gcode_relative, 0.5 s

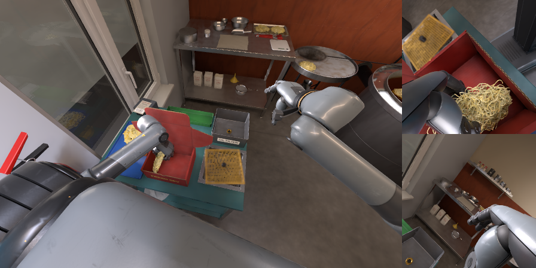R 558 -63 433, 31 12 -94, 88 34 33, 96, tips 17 -13 122, 29 106 123, 6 107 125, -18 107 121. L 362 348 116, -8 46 -88, -15 87 47, 29, tips 17 -25 123, 26 -71 125, 6 -71 125, -15 -71 121. Base. Head 22 55. Camera 117 27 797, 53 21 -82, 37 -93 0

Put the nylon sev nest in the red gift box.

T2 G91 G1 X2.1 Y-8.4 Z-12.3 A0.0 B0.0 C0.0 S32.0
T2 M100 (thumb) -0.7 11.4 2.1
T2 M100 (index) 1.0 -7.8 1.3
T2 M100 (middle) 0.0 -4.7 1.0
T2 M100 (ring) 0.0 -2.7 0.8
